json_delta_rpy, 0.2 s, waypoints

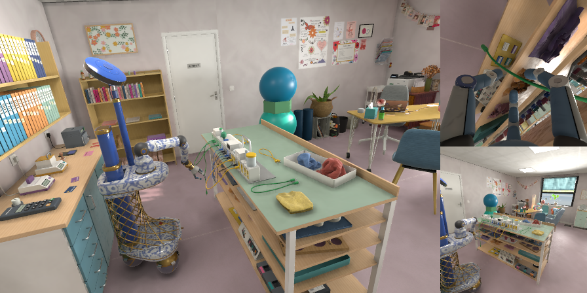R 532 338 550, 61 4 -79, 79 5 61, 45, tips 0 -30 147, 26 15 147, -26 15 147. Base. Camera 297 -1755 1660, 19 91 -36, 97 -24 -8

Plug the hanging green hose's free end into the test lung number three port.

{"arm": {"position": {"x": 0.1, "y": 0.1, "z": -21.3}, "grip": 0.32, "thumb": {"thumb_x": 0.0, "thumb_y": 0.7, "thumb_z": -0.2}, "index": {"index_x": -0.4, "index_y": -0.3, "index_z": -0.1}, "middle": {"middle_x": 0.1, "middle_y": 0.0, "middle_z": 0.1}}, "base": {"forward": 0.2, "left": 0.1, "turn_left": 0.0}}
